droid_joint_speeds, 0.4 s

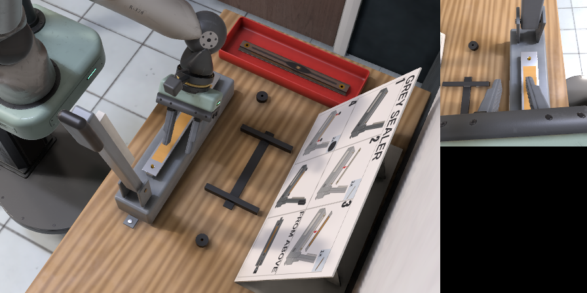R joints 21 19 37 107 -49 74 -58, 506 -53 107, 4 -58 -81, -100 -7 0, 38. Torso joints 347. Camera 839 -514 1097, -23 43 -87, 88 47 0

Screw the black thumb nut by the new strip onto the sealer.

[0.28, 0.23, 0.00, -0.24, -0.26, -0.32, -0.55, 0.65, -0.002]
